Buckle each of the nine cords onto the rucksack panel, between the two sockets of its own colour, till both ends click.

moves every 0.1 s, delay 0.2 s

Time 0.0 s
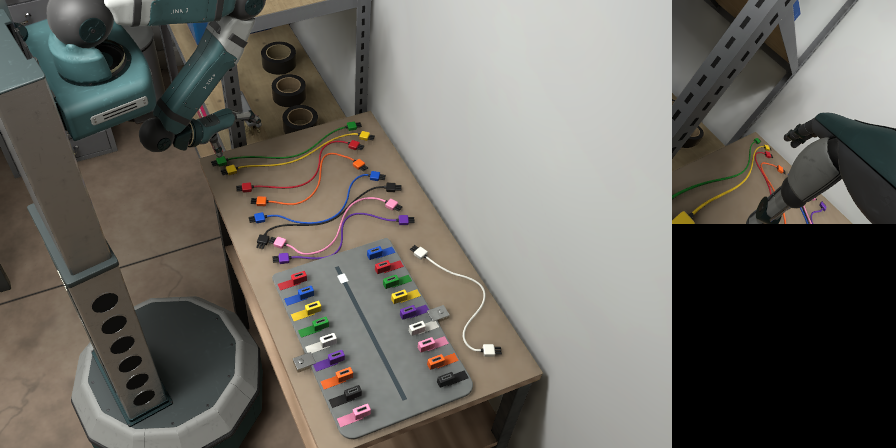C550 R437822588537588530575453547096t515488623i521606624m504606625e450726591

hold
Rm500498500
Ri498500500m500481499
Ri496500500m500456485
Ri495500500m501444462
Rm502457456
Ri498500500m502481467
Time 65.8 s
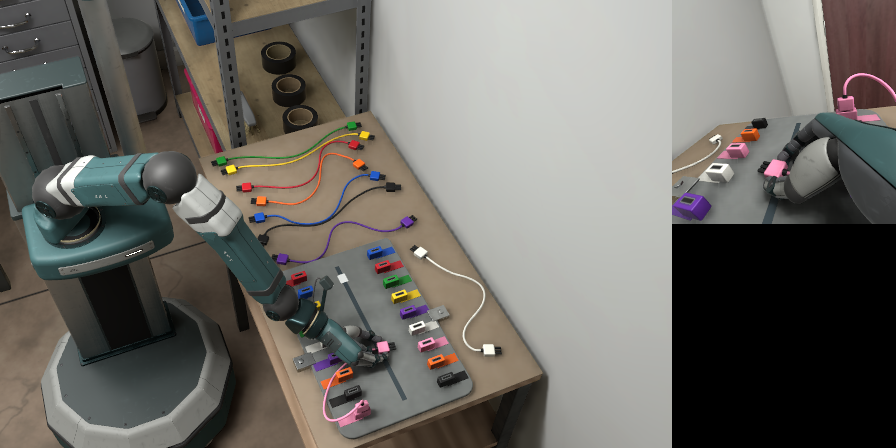C550 R520856460579554527532500405014t516526625i515566625m507543574e420759493

Rt501524492i503477491m500500497
Rt503533487i506469486
Rt503531487m500500497
Rt503532487i506469486m500500497
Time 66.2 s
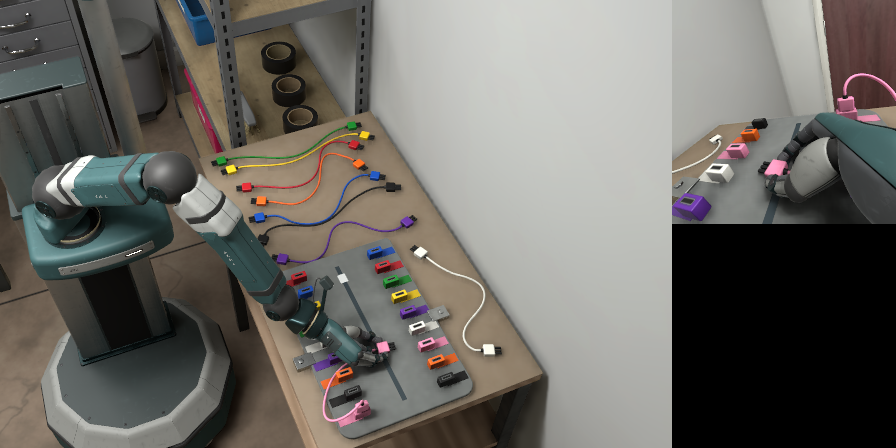C550 R520856460579554527532500405010t516529624i515564625m507543572e420759493

Rt503531487m500500497
Rm500500497
hold
R500499500m500500497
R501490500498499501500
R502479500496498503500t502528489i505471488m500500497
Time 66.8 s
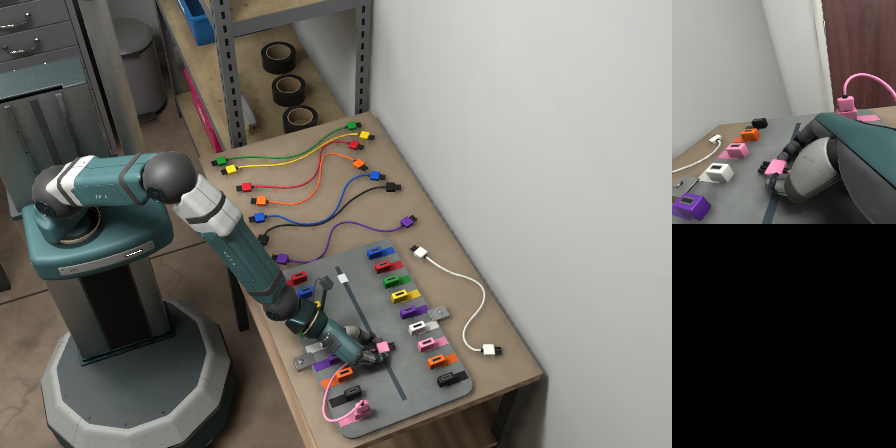C550 R520857460579555527532500405009t516530624i515564625m507543567e420759493

R503473501493496505500t502521493i504478492m500500497
R504474501490494507500t500513496i502485495
R506478501488492508500t501513496m500501498
R506482501487491508500
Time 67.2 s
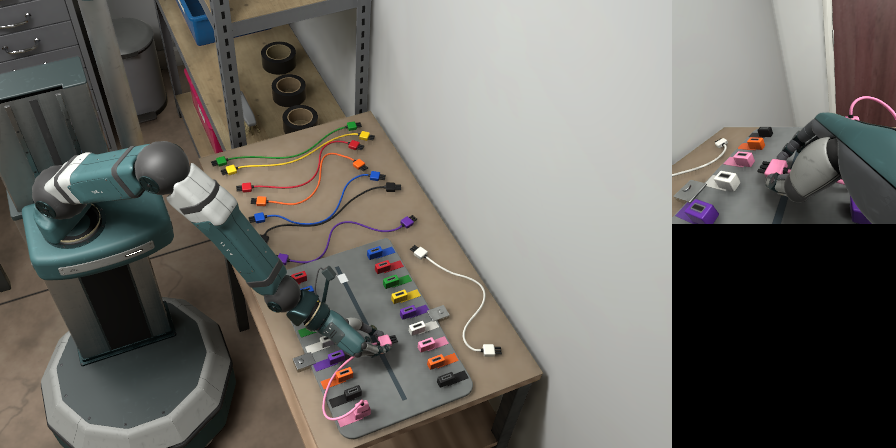C550 R521848460575561526537495407010t516530624i516565625m507544564e417754494

R506486501486491508500
R506488501486491508500
R507489501487490508500
R507490502487490508500
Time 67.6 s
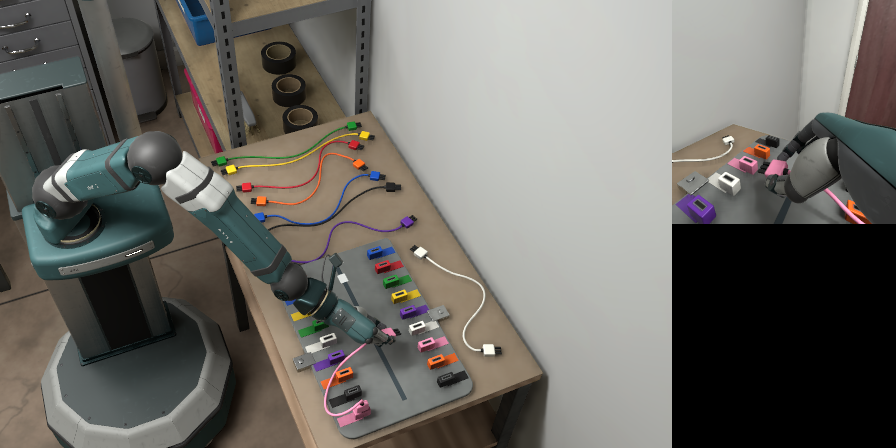C550 R523842460563574522550482415011t515529624i515564625m507545562e415750496

R506491502487490508500
R506491502487490508500
R507490502487490508500
R507491502488490508500
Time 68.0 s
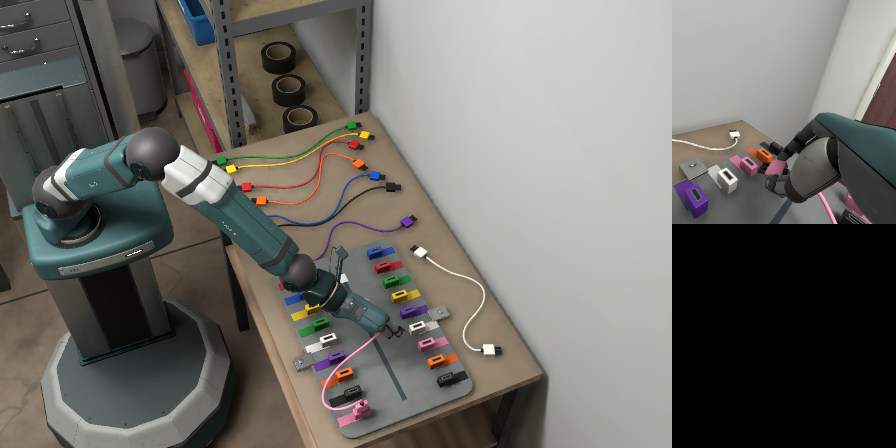C550 R525838461551585514564473428011t515529624i515564625m507545562e414748497

R507492502488490508500
R507493502487489507500
R507494502487489507500
R508496502488489507500
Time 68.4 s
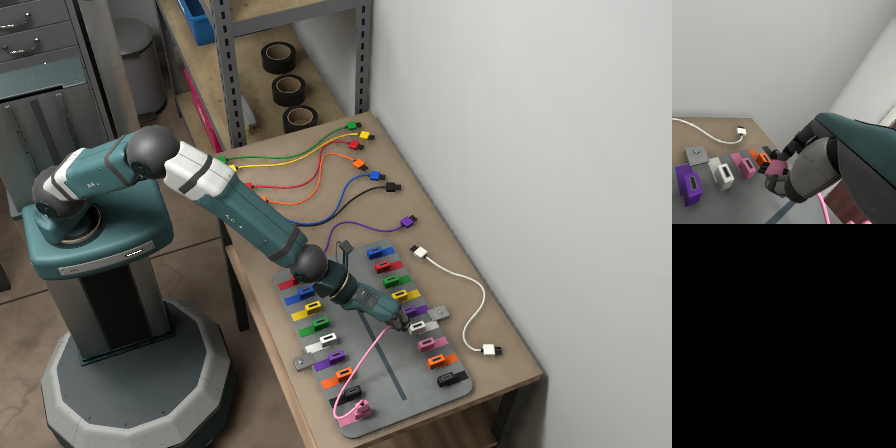C550 R528835461539592504578470445011t515529624i515564625m507545562e414748498

R508497502488489507500
R508497503488489507500
R509498503488488507500
R509499503488488507500
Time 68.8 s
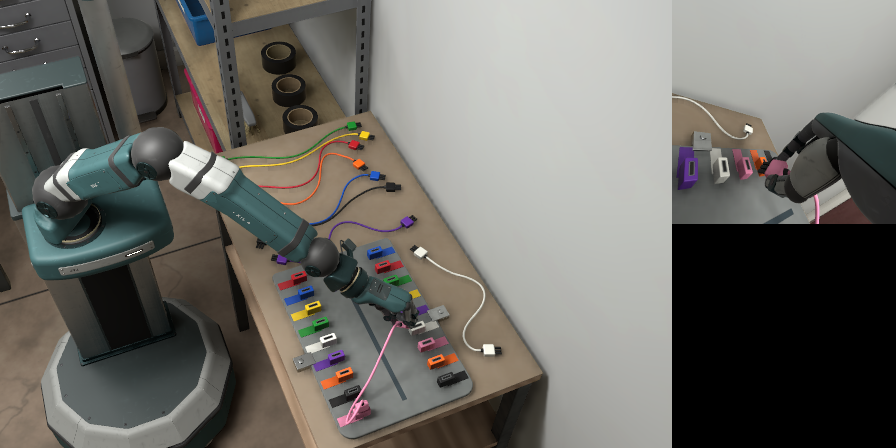C550 R531833461529595492589470464011t515529624i515564625m507545562e416750499

R509500502488488507500
R509500502488488506500
R509501503488488506500
R509501503488488506500
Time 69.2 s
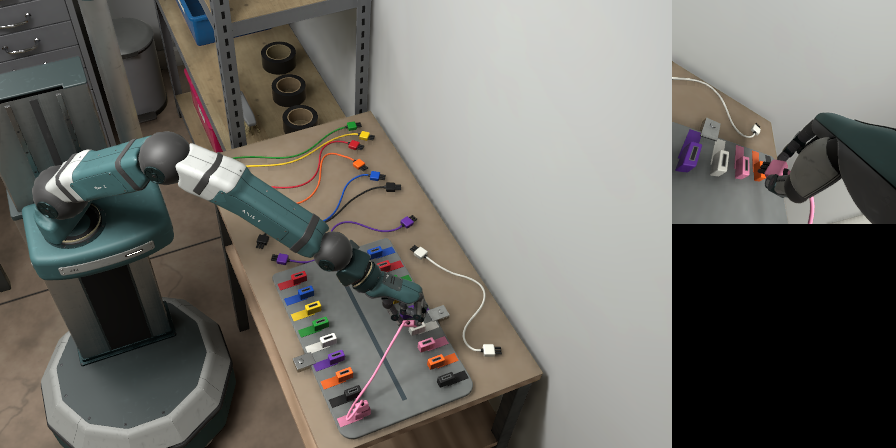C550 R535833462521595479596476486011t515529624i515564625m507545562e418753499

R509502503488488506500
R509501503488488506500
R509502502489488507500
R509502502489488507500
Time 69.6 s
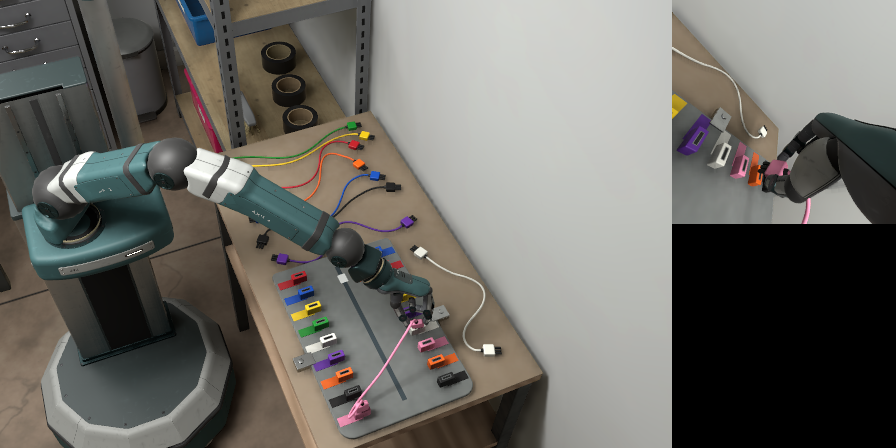C550 R538833462517592465598485508011t515529624i515564625m507545562e421757500

R509504502488487506500
R508506503488487505500
R507511503490489505500t502516496i503483495
R506516502492491504500t502514496i503485495
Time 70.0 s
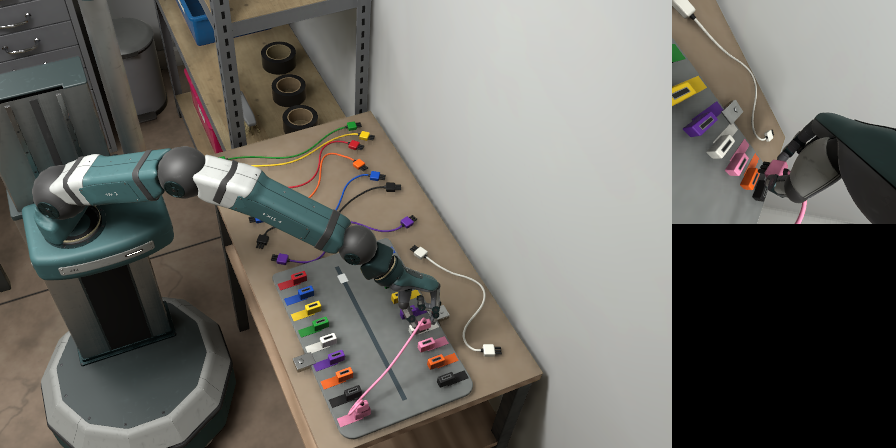C550 R542835463516586452596498528011t516529624i515564625m507545562e425763500

R503518501496495502500
R501517500
R500511500500500500500
hold
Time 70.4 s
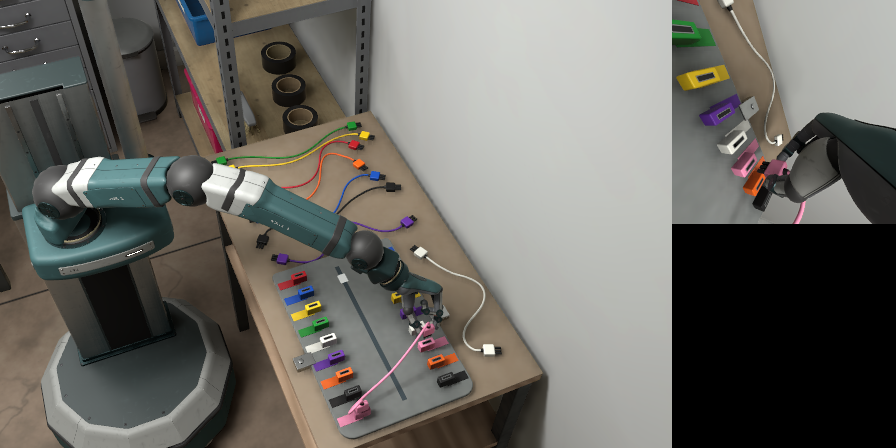C550 R544841463517583446592505538011t516528624i516564625m507545562e428770501

hold
hold
R499500499
R499501499
R500502500
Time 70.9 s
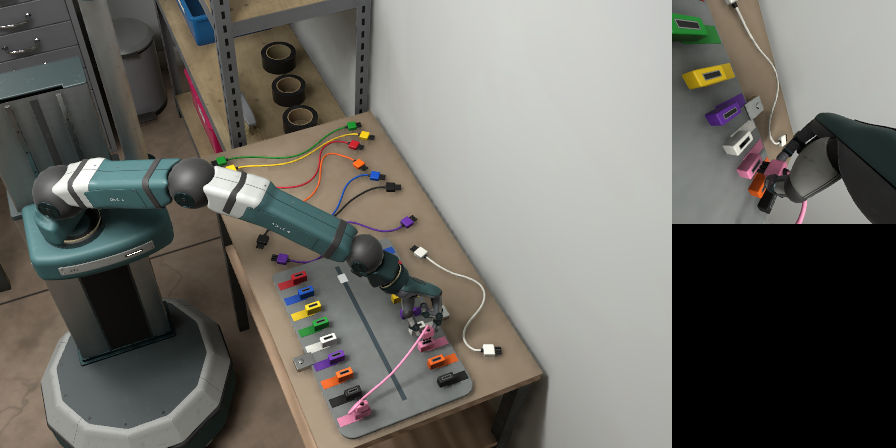C550 R544843463517583446592505538011t516528624i516564625m507545562e428771501

R500503500
R500503500
R499503500
R500503500
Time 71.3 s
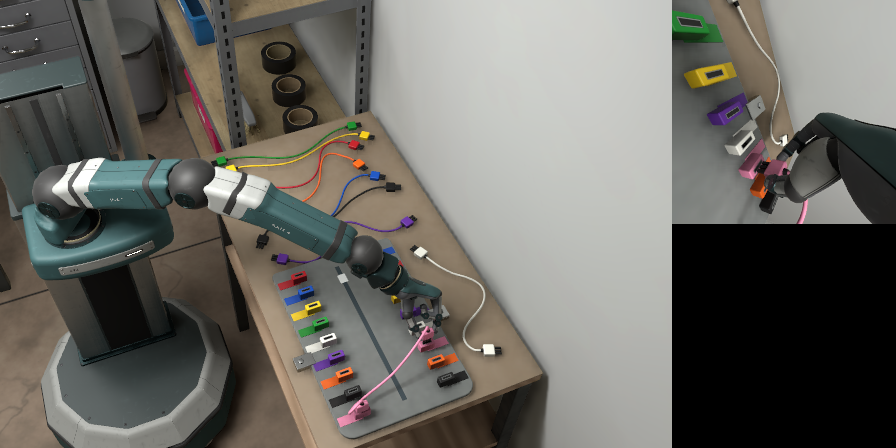C550 R544844463517583446592505538011t516528624i516564625m507545562e429771500

R500503500
R500503500
R499503500500500499500
R499503500500500498500
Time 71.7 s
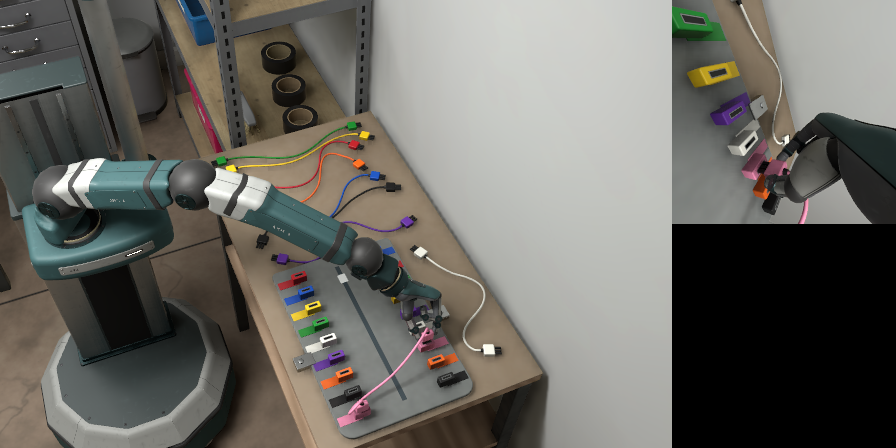C550 R544846463517583446592505538011t516528624i516564625m507545562e429772500

R499504500
Rt502519494i502483494
Rt503522493i503479493
Rt503525492i503476491
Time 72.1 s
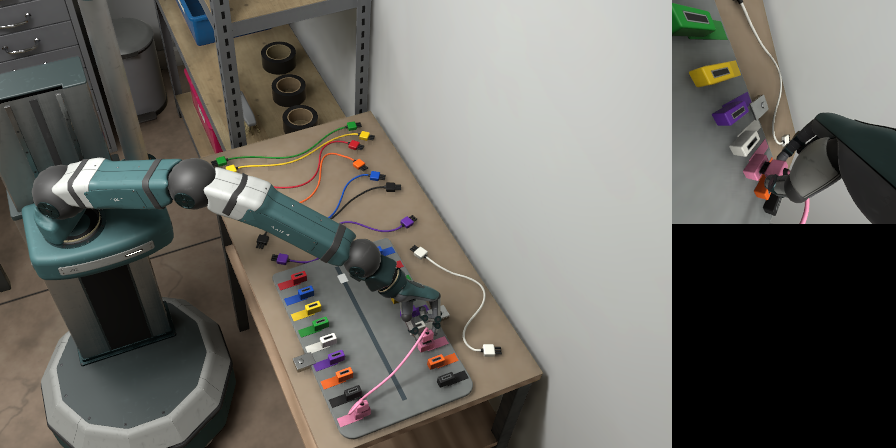C550 R544847463519582446592504538011t516528624i516564625m507545562e429771500

Rt504528490i504473489
Rt504532487i506469486
R501504500
R501507500500500501500t504531487
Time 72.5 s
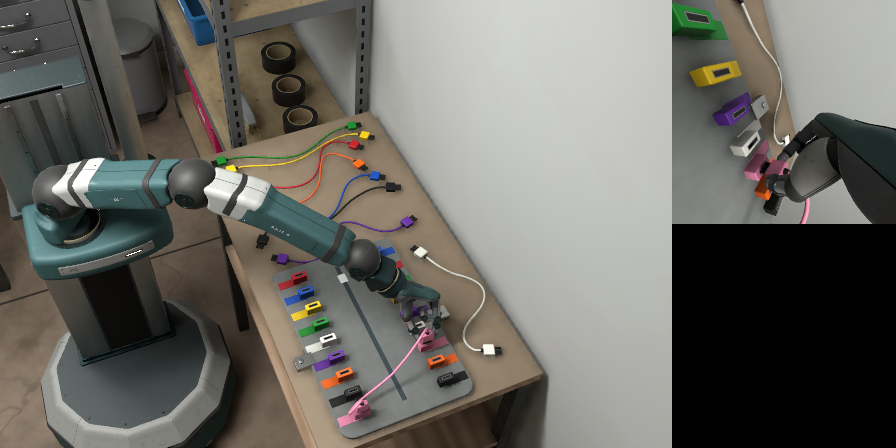C550 R544847463519582446592504538010t516529624i517564625m507544562e429771500

R500508500
R500510499500501499500
R500511499
R499511500500501498500
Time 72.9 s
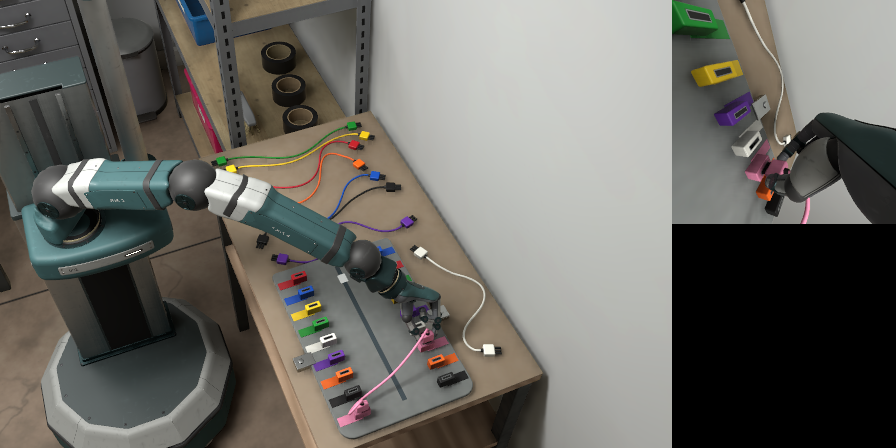C550 R544848463519582446592504538010t516530624i515564625m507544562e429772500

R500514500
R500515499500500499500
R500516499t505531487
R500517499501501500500
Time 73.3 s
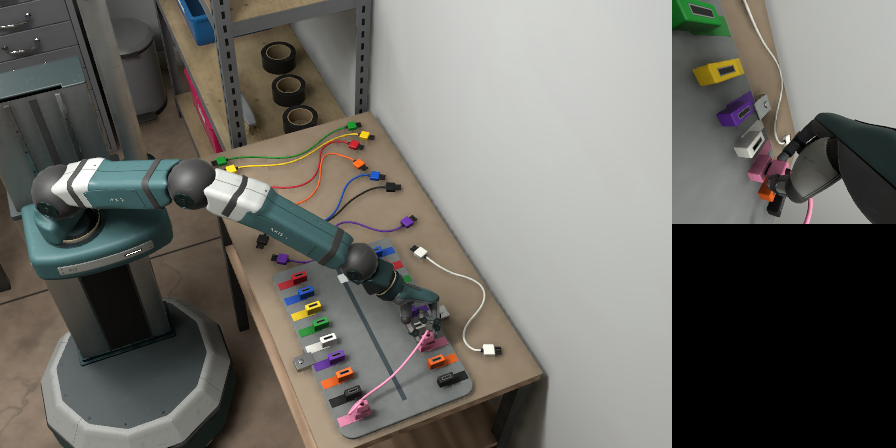C550 R544849463522581446593500537010t514530624i515564625m507544562e429772500

R501517499
hold
hold
hold
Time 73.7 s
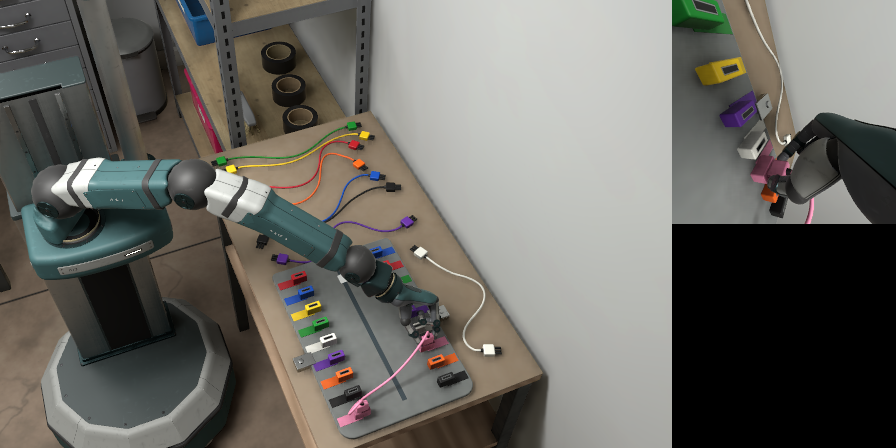C550 R544850463523581446593498536010t513530623i515564625m507544562e429772500

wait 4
R500509499t503516495i503483494
R500505499t500499500i500499500
R500504499t500498500i500502500
R500502499t500496500i500504500
R500501499t501491500i500508500m500499503
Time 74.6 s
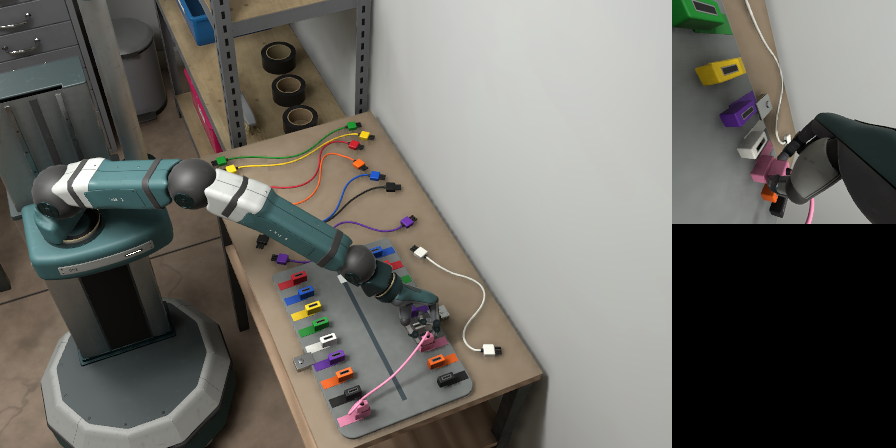C550 R544850463522581446593499536011t513529623i515565625m507545562e429772500

R500497500t502491501i500509500m500499507
R497489505500499500500t502494501i500506500m500498507
R493481512i500502500m499499507
R490476522504501498500i500499500m499500506
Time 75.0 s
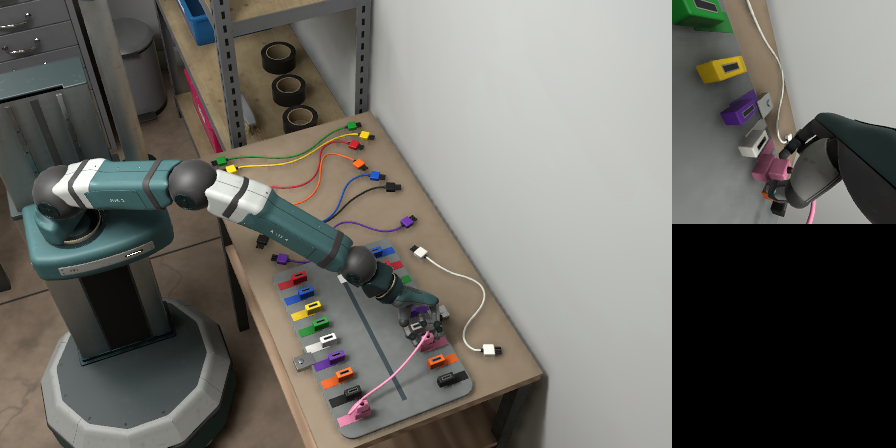C550 R544850463522581446593499536022t513522624i515573625m507543565e428771500

R488477530508504497500
R489484535512506496500
R490492537514508495500m500501501
R491497537516509494500
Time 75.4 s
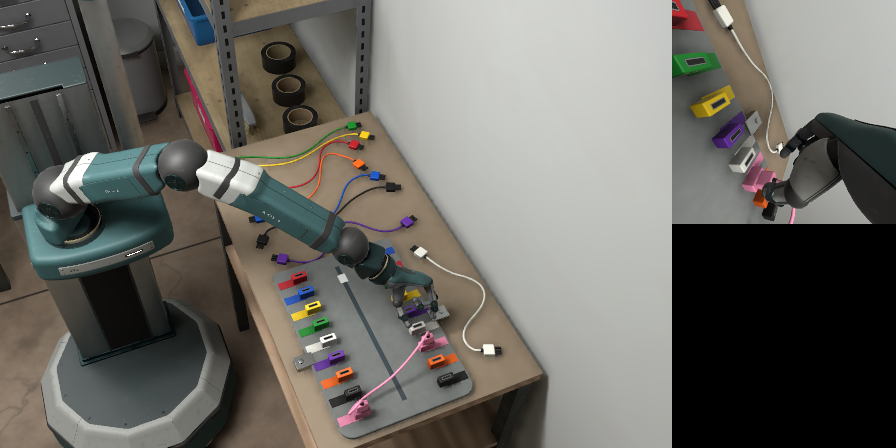C550 R540841472523584450594495535024t514519624i515574625m506543573e424760504

R491499538516509494500
R491499538517508495500
R491500538517508495500
R491500538517508495500
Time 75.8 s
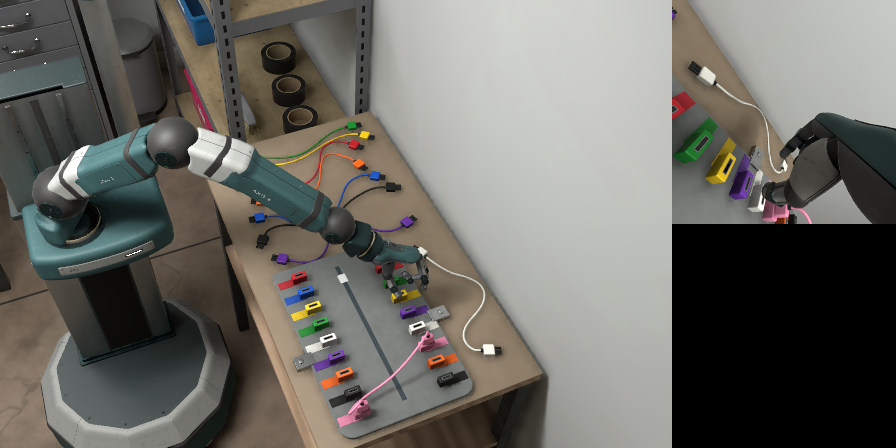C550 R537839488526591467596480520025t514519624i515574625m506543574e420752510

R491500537517508496500
R491500538517507496500
R491500537517507496500
R490500538518507496500
